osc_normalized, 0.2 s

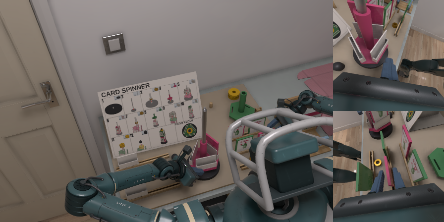R 456 -264 97, 0 71 -70, 100 1 1, 25. L 365 72 104, 16 -72 -68, -98 -22 0, 0. Base. Camera -299 335 1202, 67 -15 -73, -29 -96 -6

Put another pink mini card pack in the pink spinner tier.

[0.000, 0.000, 0.000, 0.000, 0.000, 0.000, 0.57, 0.032, 0.111, 0.032, -0.049, -0.013, -0.123, 1.00, 0.000, 0.000, 0.000]
